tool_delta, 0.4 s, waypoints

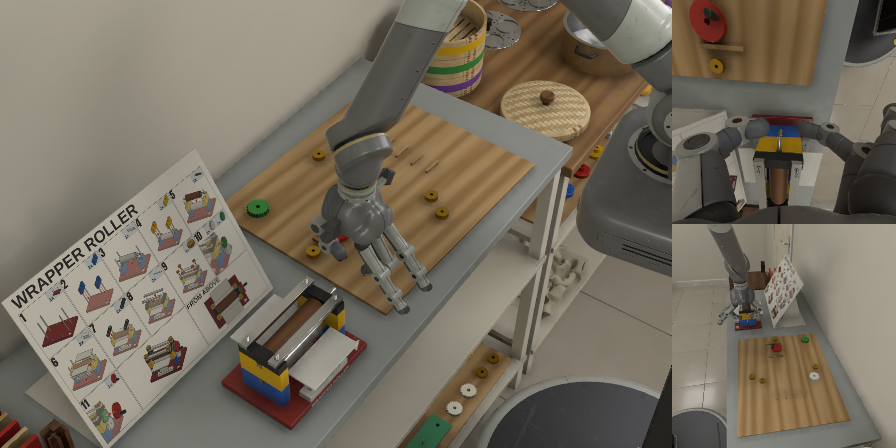R 9 1273 1150, -3 100 2, 79 4 -62, 35, tips 0 -30 158, 30 125 157, 0 28 160, -30 122 159. Base. Camera 1397, -1 71 70, 100 2 0

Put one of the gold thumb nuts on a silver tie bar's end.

R560369574496500502501t500500500i500500500m500500500r500503497 B500500500
